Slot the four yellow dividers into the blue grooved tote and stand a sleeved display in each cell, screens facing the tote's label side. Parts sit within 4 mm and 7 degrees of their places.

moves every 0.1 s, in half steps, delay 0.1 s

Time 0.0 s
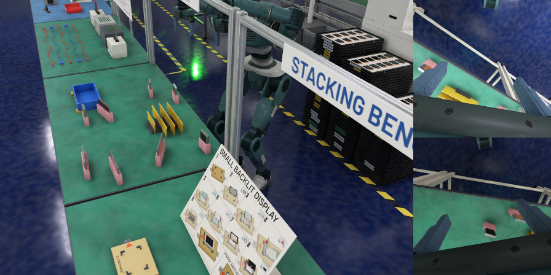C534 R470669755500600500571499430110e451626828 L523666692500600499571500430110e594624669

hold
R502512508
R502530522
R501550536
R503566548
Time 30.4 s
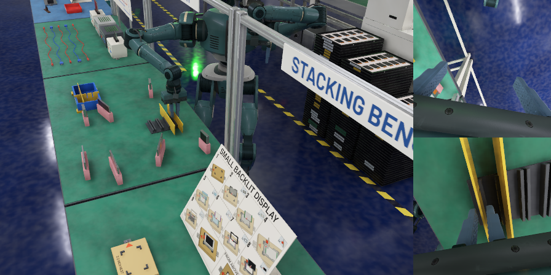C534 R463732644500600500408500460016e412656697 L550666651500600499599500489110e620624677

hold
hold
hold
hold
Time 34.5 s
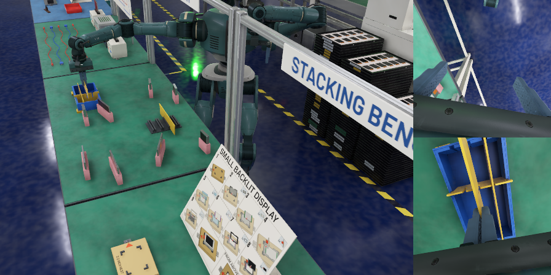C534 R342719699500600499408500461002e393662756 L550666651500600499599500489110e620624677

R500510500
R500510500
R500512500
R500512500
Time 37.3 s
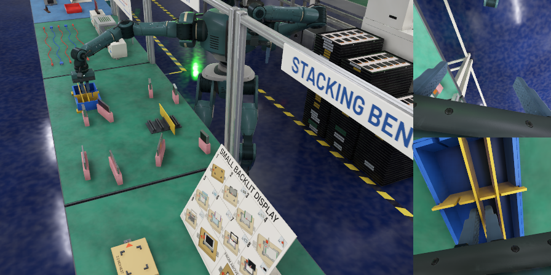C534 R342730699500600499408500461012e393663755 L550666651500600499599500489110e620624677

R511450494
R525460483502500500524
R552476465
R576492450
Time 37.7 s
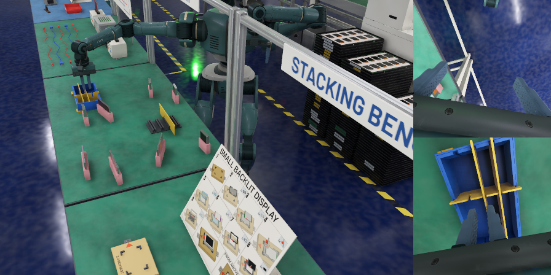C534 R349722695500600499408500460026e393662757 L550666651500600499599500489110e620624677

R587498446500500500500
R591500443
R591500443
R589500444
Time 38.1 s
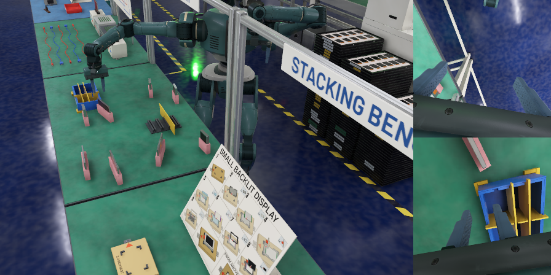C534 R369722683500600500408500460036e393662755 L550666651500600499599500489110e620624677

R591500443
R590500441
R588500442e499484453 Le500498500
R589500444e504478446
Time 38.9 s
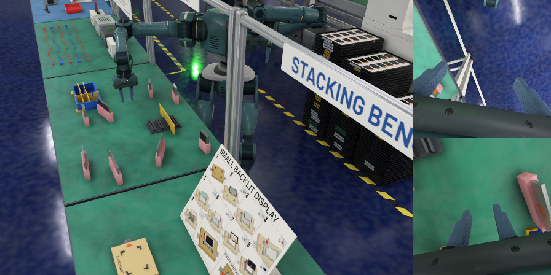C534 R409721658500600500408500460036e395656732 L550666651500600499599500489110e620624677

R591500443
R591500443e528482423
R588500442e533484422
R588498442e541488418
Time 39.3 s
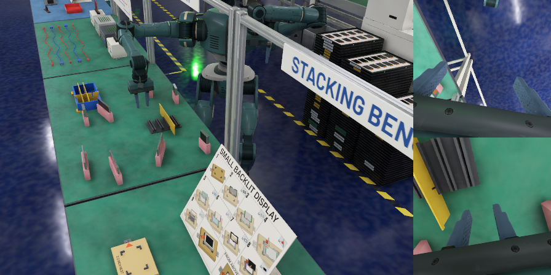C534 R430721645500600500408500460036e401653714 L550666651500600499599500489110e620624677

R589500444e546492422
R589500444e550496425
R587500444e555498428
R581500447e557496436
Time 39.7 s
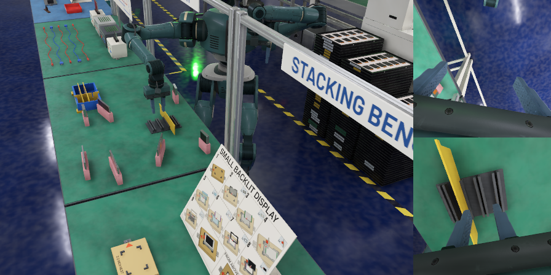C534 R450721633500600500408500460036e412652697 L550666651500600499599500489110e620624677

R563500459
R544500473
R520500486
R505500495
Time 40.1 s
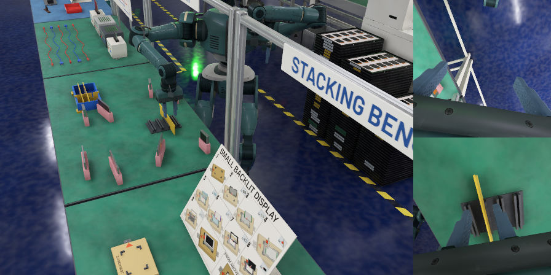C534 R460721626500600500408500460036e420652689 L550666651500600499599500489110e620624677

hold
hold
R493504518500500500493
R486512533
R480518543
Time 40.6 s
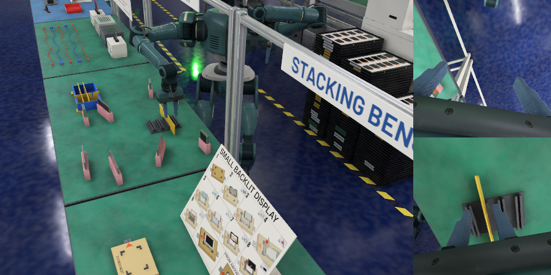C534 R459722629500600500408500460029e417652692 L550666651500600499599500489110e620624677

R480524545500500500487
R483528536
R489528527
R492526520
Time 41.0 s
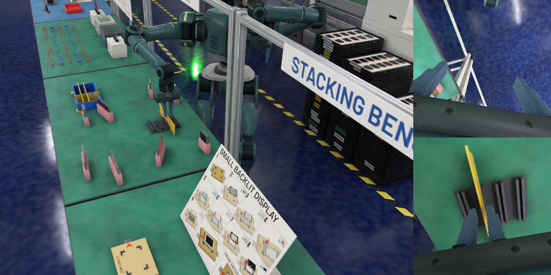C534 R455728637500600499408500460016e412654698 L550666651500600499599500489110e620624677

R493524516
R496514509
hold
hold
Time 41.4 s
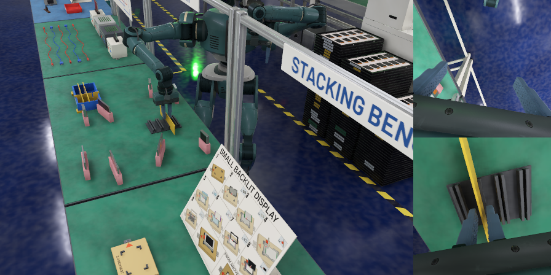C534 R454732640500600500408500460016e411655699 L550666651500600499599500489110e620624677

R500500500500500500484
hold
hold
hold
hold
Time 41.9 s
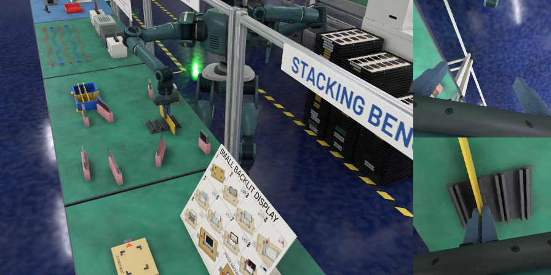C534 R454732640500600499408500460002e411655699 L550666651500600499599500489110e620624677

hold
R500476500
R500450500
R496430503500502500500
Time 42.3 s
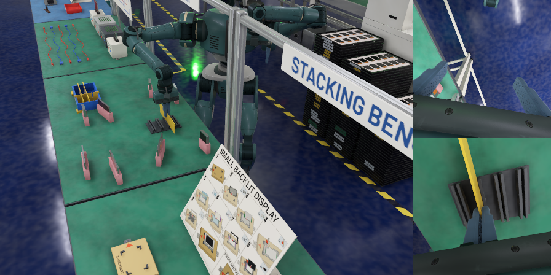C534 R454726640500600499408500460002e410653700 L550666651500600499599500489110e620624677

R491424506500508500500
R474430515500522500500e483470530
R456444527502538500500e476478542
R440466536502552500500e468488555
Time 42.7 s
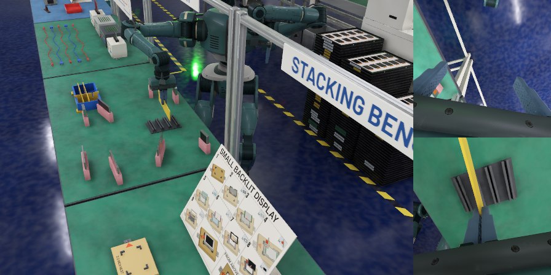C534 R448711643500600499403500476002e406647707 L550666651500600499599500489110e620624677

R429486545500562500500
R425496545500564500500
R425498545502564500500
R425500545502564502500
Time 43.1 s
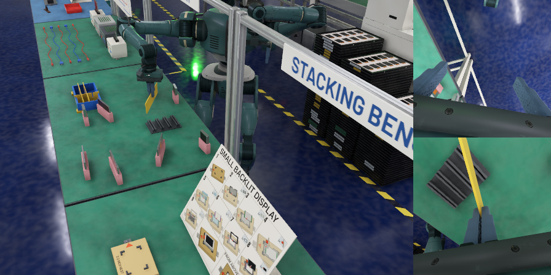C534 R432709653501600499403501524002e398649722 L550666651500600499599500489110e620624677

R423502546500566502500
R425500545500566500500
R425500545500566500500
R425500545502564502500
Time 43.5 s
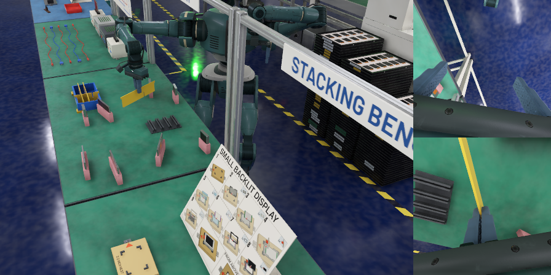C534 R415709663500600499427501569002e394654737 L550666651500600499599500489110e620624677

R425500545502564502500
R425500543500564500500
R423500546500566500500
R425500545500566502500
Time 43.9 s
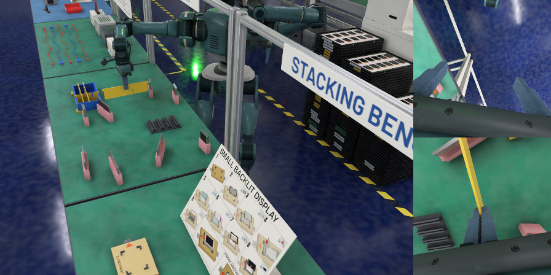C534 R398709673500600499469501595002e393659749 L550666651500600499599500489110e620624677

R425502545502564502500
R425500545502564500500
R425500545500564500500
R425500545500564502500e505516527
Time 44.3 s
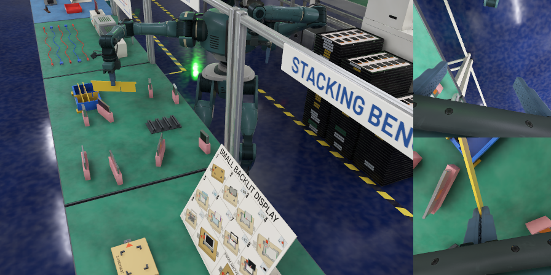C534 R381709683501600500519500598002e393663758 L550666651500600499599500489110e620624677

R425500545500566502500e506520521
R425500543500566500500
R425502545500564500500
R425502545502564502500
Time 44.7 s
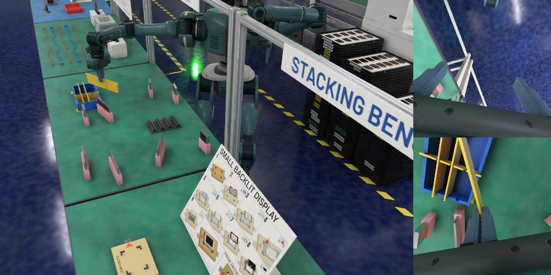C534 R364709693500600500565500576002e394666762 L550666651500600499599500489110e620624677

R427502543502562502500
R438512537500552502500
R452524528500540502500
R473532516500524502500
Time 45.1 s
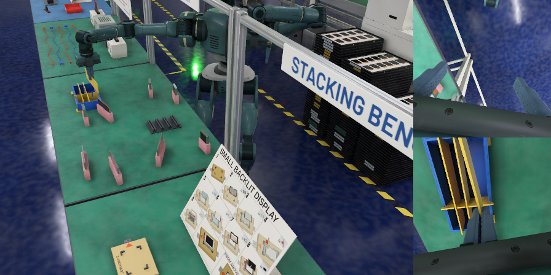C534 R350712701500600500590500544002e394666762 L550666651500600499599500489110e620624677

R489532504500510500500
R496522503500504500500
hold
hold
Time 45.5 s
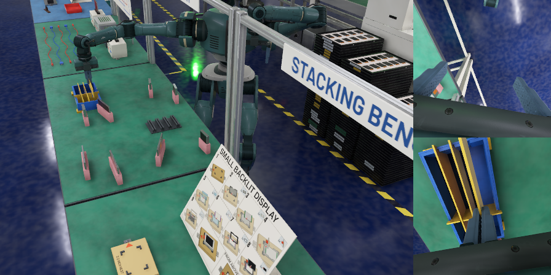C534 R348717702500600500592500539002e394666762 L550666651500600499599500489110e620624677

hold
R500500500
R500504502
R502508502
R502510500498500500500
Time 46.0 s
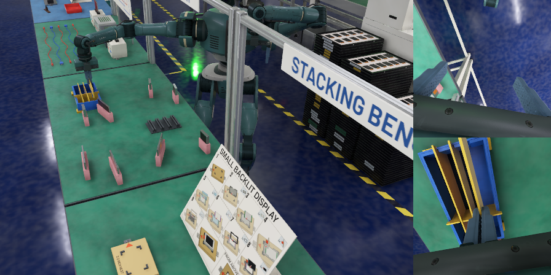C534 R348718702500600500592500539002e394666763 L550666651500600499599500489110e620624677

R500510500
R500510500
R500512500
R500512500
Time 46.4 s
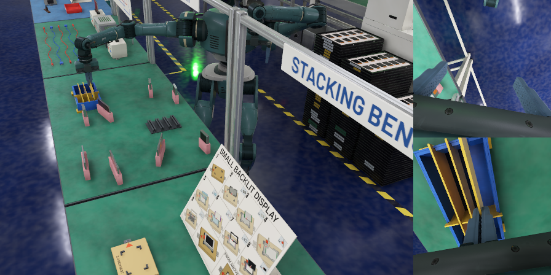C534 R348720702500600500592501539002e394666763 L550666651500600499599500489110e620624677

R500510500
R500510500
R500512500
R500512500
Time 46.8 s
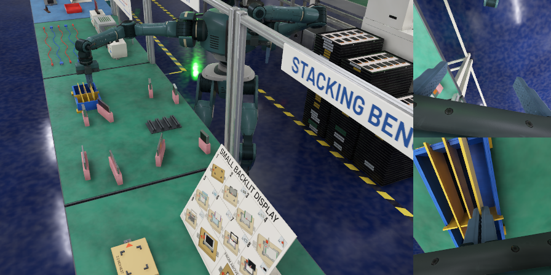C534 R348723702499600500592501539002e394666763 L550666651500600499599500489110e620624677

R500510500
R500510500
R500510500
R500510500
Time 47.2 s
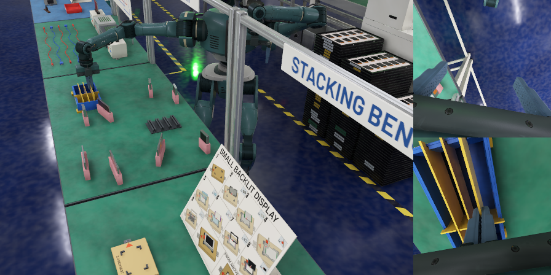C534 R348725702499600500592501539002e394666763 L550666651500600499599500489110e620624677

R500512500
R500512500
R500510500
R500510500
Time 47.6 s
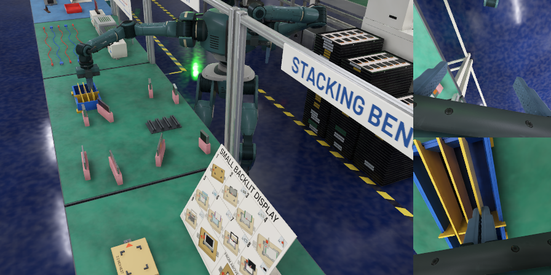C534 R348728702499600500592501539002e394666763 L550666651500600499599500489110e620624677

R500510500
R500512500
R500512500
R500510500e499506496
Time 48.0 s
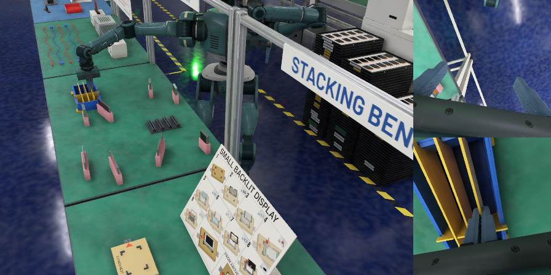C534 R348730702499600500592501539002e394666763 L550666651500600499599500489110e620624677

R500510500500500500510e500506498
R500506500
hold
hold
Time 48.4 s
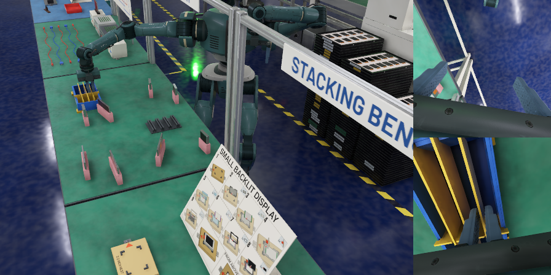C534 R348732702499600500592501539012e394666762 L550666651500600499599500489110e620624677

hold
hold
hold
R500480500
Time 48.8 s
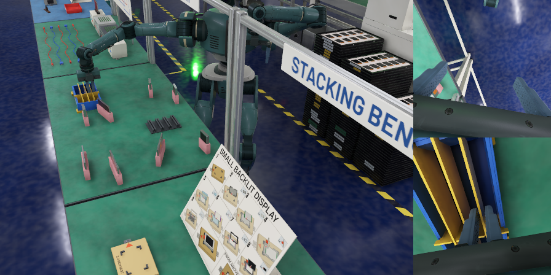C534 R348732702499600500592501539012e394666762 L550666651500600499599500489110e620624677

R502458498
R506444491500498500500
R512440479502496500524
R526452456502490500500
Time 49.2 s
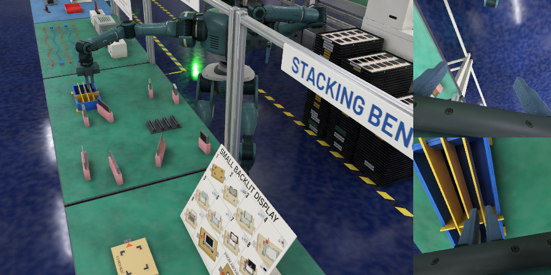C534 R350720700500600500591501541016e394666762 L550666651500600499599500489110e620624677

R538470435500486500500
R544484424500484500500
R547494419500484500500
R549500417500484500500
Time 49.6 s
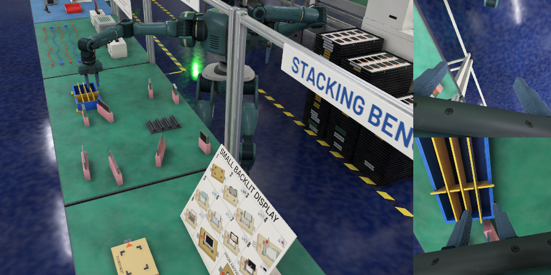C534 R359716684499600500586501551036e393661752 L550666651500600499599500489110e620624677

R549502419500484500500
R546500424500484498500
R541500429500486498500e506476440
R532500445500490500500e507478452
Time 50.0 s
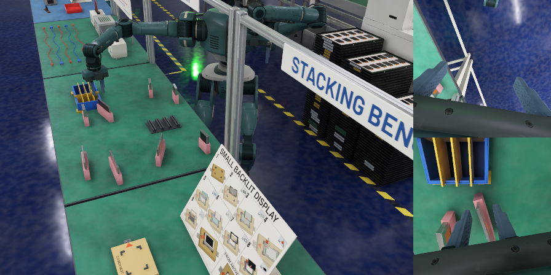C534 R370716667500600500579500561036e393656739 L550666651500600499599500489110e620624677

R521498463500492500500
R509500484
hold
R500500500
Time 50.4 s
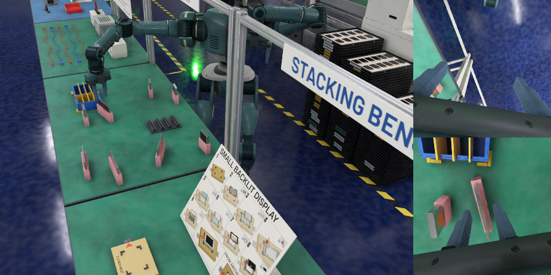C534 R373716662500600501577500564036e394655734 L550666651500600499599500489110e620624677

hold
R500502500500500500493
R501512496
R502524491498500500487
R502530491
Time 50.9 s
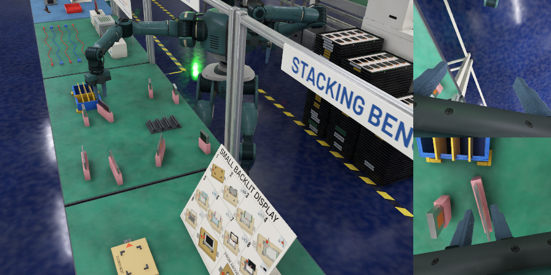C534 R373718661500600500577500564024e394655733 L550666651500600499599500489110e620624677

R503532493
R501530496
R502522498
R502512498
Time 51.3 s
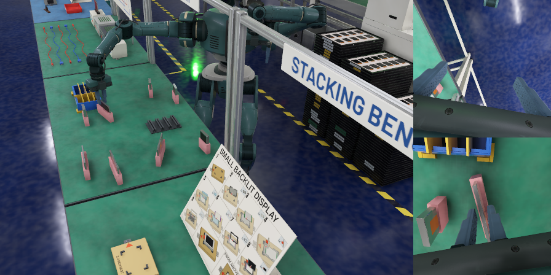C534 R373725660500600500577500564018e395656732 L550666651500600499599500489110e620624677

hold
hold
R500500500500500500482
hold
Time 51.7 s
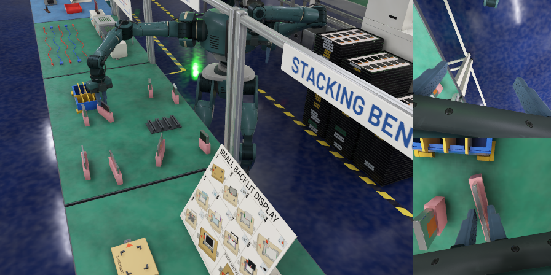C534 R374726660500600500577501564018e395656732 L550666651500600499599500489110e620624677

hold
hold
hold
hold
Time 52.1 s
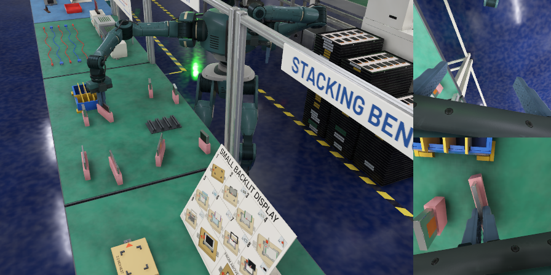C534 R374726660500600500577501564005e395656732 L550666651500600499599500489110e620624677

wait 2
R500474500
R498446502
R492428510500502500500
R480426522500504500500
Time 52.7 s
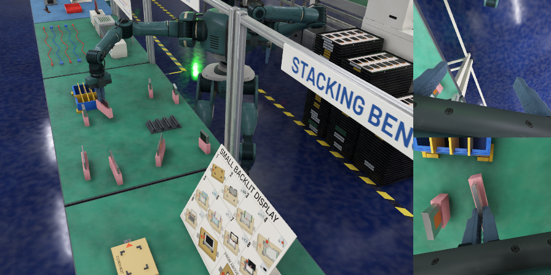C534 R373716661500600500578501563005e394655734 L550666651500600499599500489110e620624677

R458440543500508500500
R437460563500510500500
R427480576502512500500
R426494578502514500500
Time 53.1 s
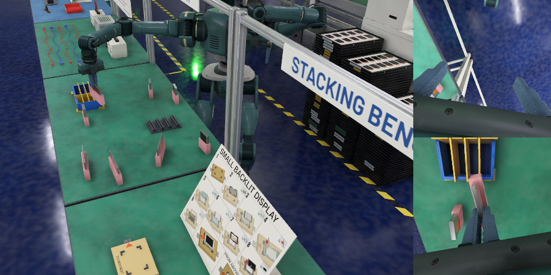C534 R360706673500600500582500557005e393656742 L550666651500600499599500489110e620624677

R424500578500514500500
R424502578500514500500
R424502580500514500500
R426502578500514502500
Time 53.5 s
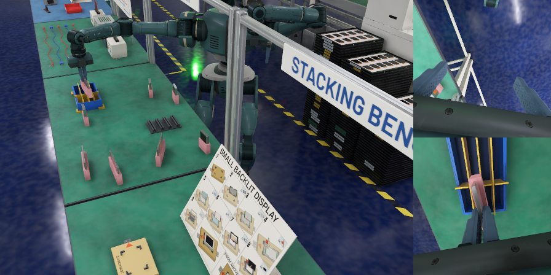C534 R343706691501600499588500548005e393659748 L550666651500600499599500489110e620624677

R427502576502512502500
R434504568502512500500
R454514546500508500500
R474522523500504502500
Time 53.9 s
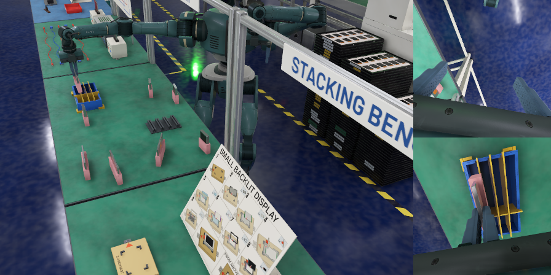C534 R329708705501600500591499540005e393658746 L550666651500600499599500489110e620624677

R489516508
hold
R500500500
hold
hold
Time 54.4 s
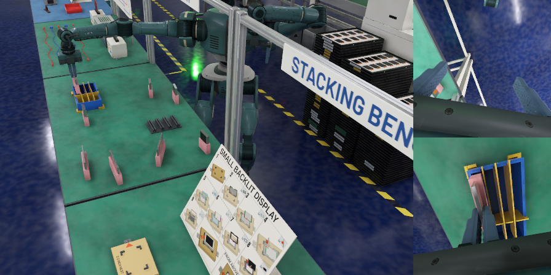C534 R328710707500600500592500540005e393658745 L550666651500600499599500489110e620624677

R500502500
R502506500498500502500
R502508500
R500510500
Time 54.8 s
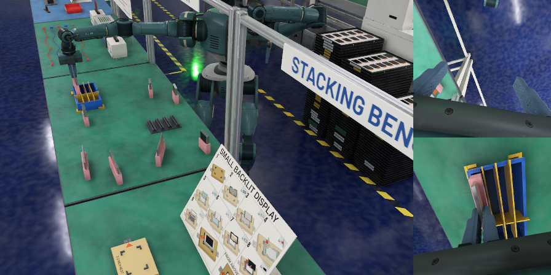C534 R328711707499600499592501540005e393659747 L550666651500600499599500489110e620624677

R500510500
R500510500
R500510500
R500510500
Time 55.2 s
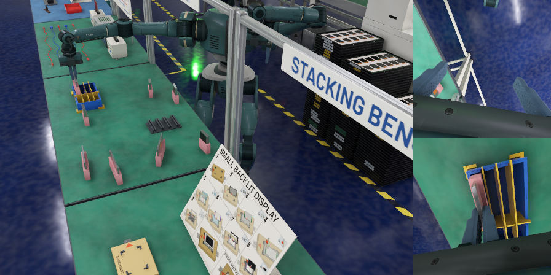C534 R328713707499600499592501540005e393659747 L550666651500600499599500489110e620624677

R500512500
R500512500
R500510500
R500510500
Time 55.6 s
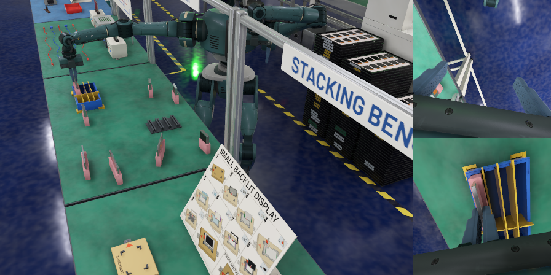C534 R328716707499600499592501540005e393660747 L550666651500600499599500489110e620624677

R500510500
R500510500
R502510500
R500510500
